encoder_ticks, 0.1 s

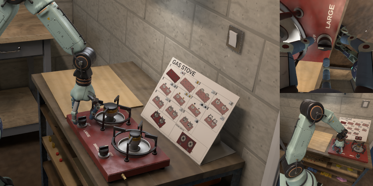R joints 35 21 111 6 44 159, 346 -253 97, -4 2 -100, -95 31 5, 69, tips 0 -40 146, 38 22 147, -38 22 147. Torso joints 273. Base. Camera -148 -1677 988, 42 79 -46, 90 -44 7
2446,2286,3313,2117,2552,3853,69,0,-40,146,38,22,147,-38,22,147,273,0,0,2048

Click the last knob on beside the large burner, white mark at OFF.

2456,2235,3306,2113,2609,3850,93,0,-64,144,44,26,146,-43,25,147,273,0,0,2048
